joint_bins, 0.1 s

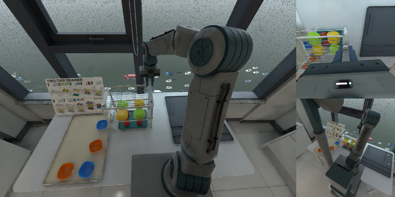R joints 13 22 32 99 -13 64 -161, 534 104 324, -1 0 -100, 7 -100 0, 21. Torso joints 531. Base. Camera 2 146 790, 66 -4 -75, -6 -100 0

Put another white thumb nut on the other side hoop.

126 127 125 130 128 124 117 0 128 128 128 128
